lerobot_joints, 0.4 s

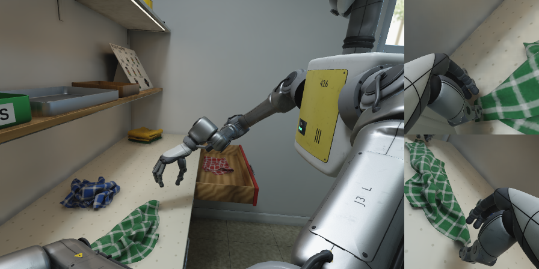R joints 30 48 -59 130 15 -71 58, 535 -126 923, 8 3 -100, 92 39 9, 44, tips 14 21 134, 25 80 136, 6 81 135, -11 81 131. L joints 39 46 -49 75 49 -39 19, 763 345 835, 7 -2 -100, -95 29 -7, 20, tips 16 -33 134, 24 -69 136, 6 -69 135, -11 -69 131. Torso joints 799. Base. Camera 402 613 1313, 3 -96 -26, -100 -5 7
{"right_j1.pos": 30.4, "right_j2.pos": 48.1, "right_j3.pos": -58.8, "right_j4.pos": 129.9, "right_j5.pos": 15.4, "right_j6.pos": -71.3, "right_j7.pos": 57.5, "right_grip.pos": 42, "right_thumb_x.pos": 13.6, "right_thumb_y.pos": 20.5, "right_thumb_z.pos": 134.4, "right_index_x.pos": 25.2, "right_index_y.pos": 80.5, "right_index_z.pos": 135.5, "right_middle_x.pos": 6.5, "right_middle_y.pos": 80.9, "right_middle_z.pos": 135.2, "right_ring_x.pos": -11.3, "right_ring_y.pos": 81.2, "right_ring_z.pos": 131.4, "left_j1.pos": 39.2, "left_j2.pos": 46.5, "left_j3.pos": -48.8, "left_j4.pos": 75.2, "left_j5.pos": 49.1, "left_j6.pos": -38.7, "left_j7.pos": 18.6, "left_grip.pos": 20, "left_thumb_x.pos": 15.6, "left_thumb_y.pos": -32.6, "left_thumb_z.pos": 134.0, "left_index_x.pos": 24.4, "left_index_y.pos": -69.1, "left_index_z.pos": 135.7, "left_middle_x.pos": 6.4, "left_middle_y.pos": -69.0, "left_middle_z.pos": 135.2, "left_ring_x.pos": -11.2, "left_ring_y.pos": -69.1, "left_ring_z.pos": 131.5, "t1.pos": 799.1, "forward.pos": 0.0, "left.pos": 0.0, "turn_left.pos": 0.0}

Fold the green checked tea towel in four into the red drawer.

{"right_j1.pos": 30.4, "right_j2.pos": 48.1, "right_j3.pos": -58.8, "right_j4.pos": 129.9, "right_j5.pos": 15.3, "right_j6.pos": -71.3, "right_j7.pos": 57.6, "right_grip.pos": 42, "right_thumb_x.pos": 13.4, "right_thumb_y.pos": 20.6, "right_thumb_z.pos": 134.4, "right_index_x.pos": 25.1, "right_index_y.pos": 80.5, "right_index_z.pos": 135.5, "right_middle_x.pos": 6.5, "right_middle_y.pos": 80.1, "right_middle_z.pos": 135.1, "right_ring_x.pos": -11.3, "right_ring_y.pos": 80.6, "right_ring_z.pos": 131.6, "left_j1.pos": 38.1, "left_j2.pos": 50.3, "left_j3.pos": -46.3, "left_j4.pos": 85.0, "left_j5.pos": 45.9, "left_j6.pos": -44.9, "left_j7.pos": 25.3, "left_grip.pos": 19, "left_thumb_x.pos": 15.9, "left_thumb_y.pos": -32.5, "left_thumb_z.pos": 134.0, "left_index_x.pos": 24.4, "left_index_y.pos": -69.0, "left_index_z.pos": 135.7, "left_middle_x.pos": 6.5, "left_middle_y.pos": -69.4, "left_middle_z.pos": 135.4, "left_ring_x.pos": -11.2, "left_ring_y.pos": -69.2, "left_ring_z.pos": 131.4, "t1.pos": 799.1, "forward.pos": 0.2, "left.pos": 0.2, "turn_left.pos": 0.0}
